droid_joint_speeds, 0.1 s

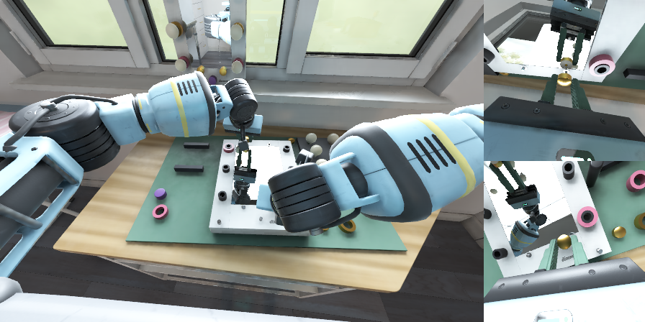R joints 135 23 -105 132 -111 87 119, 422 -76 85, 43 -6 -90, -14 -99 0, 26. L joints 123 12 -94 74 70 -72 58, 672 23 86, 43 -6 -90, 14 99 0, 27. Torso joints 318. Base. Camera 221 5 457, 67 5 -74, 7 -100 0

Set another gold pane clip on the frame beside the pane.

[-0.12, -0.04, -0.13, -0.06, -0.15, -0.07, 0.03, 0.85, -0.11, 0.01, -0.05, -0.01, -0.05, 0.08, 0.02, 0.85, 0.038, 0.000, 0.000, 0.00]
